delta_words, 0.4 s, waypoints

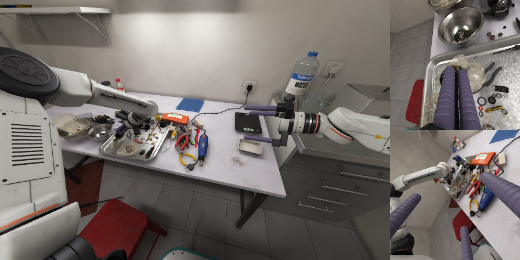R 200 286 390, -85 25 46, 50 13 86, 116. L -421 482 546, -79 62 -2, 11 18 98, 9. Camera 1312, 0 65 76, 100 0 0

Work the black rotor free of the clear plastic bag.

R near 1 tipaway 0 L up 24 near 2 tipaway 0 close 4
